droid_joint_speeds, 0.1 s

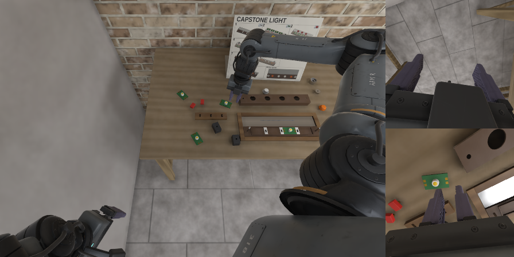R joints 82 89 -99 98 -73 -2 -9, 348 -569 913, 0 0 -100, -95 -30 0, 23. L joints 141 21 -132 134 -45 21 -155, 340 121 1077, 0 0 -100, 20 -98 0, 94. Torso joints 454. Base. Head -52 63. Camera 199 -50 1568, 28 -36 -89, -79 -62 0

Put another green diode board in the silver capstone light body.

[-0.01, -0.28, 0.05, -0.30, -0.05, 0.07, 0.06, 0.76, 0.00, 0.00, 0.00, 0.00, 0.00, 0.00, 0.00, 0.00, 0.000, 0.000, 0.000, 0.00, 0.00, 0.00]
